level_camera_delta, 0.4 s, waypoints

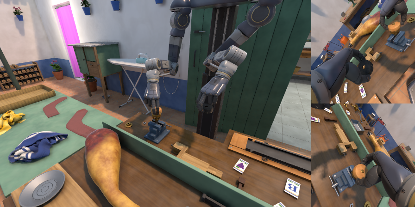R -12 380 657, 0 100 0, -7 0 -100, 49, tips 15 12 125, 23 75 125, 6 77 125, -10 43 56, -22 42 51. L 215 322 565, 0 100 0, 84 0 55, 52, tips 15 -13 124, 24 -80 125, 6 -80 126, -10 -43 56, -22 -42 51. Base. Camera 555, -2 46 89, 100 4 0

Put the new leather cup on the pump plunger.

R501513500500500500485t500512499i499495499m500494499r500500500l501499501 L500500500500500500485t501488499i499506499m500507499r500500500l500500500 B500500500
